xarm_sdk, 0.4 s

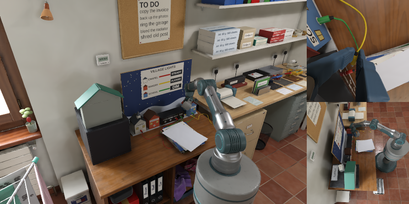R 714 -110 82, -14 5 -99, -92 35 15, 10. Base. Camera -660 642 1106, 82 -26 -50, -31 -95 -1
arm.set_servo_cartesian([713.9, -109.9, 82.3, 171.1, -0.1, -110.6])
arm.set_gripper_position(91)
base.move(0.0, 0.0, 0.0)

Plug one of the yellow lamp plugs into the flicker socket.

arm.set_servo_cartesian([706.7, -6.4, 83.1, 170.4, 0.0, -120.6])
arm.set_gripper_position(69)
base.move(0.1, 0.1, 0.0)
